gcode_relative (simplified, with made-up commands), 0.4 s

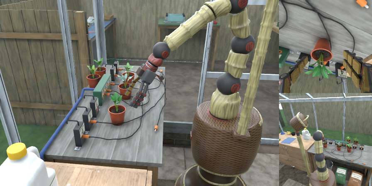R 540 236 141, 50 18 -84, -45 89 -8, 99. Base. Camera 343 1241 691, 13 -88 -45, -99 -15 0

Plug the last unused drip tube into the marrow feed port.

G91 G1 X-44.5 Y6.0 Z5.5 A-7.7 B4.6 C13.9 S51.8
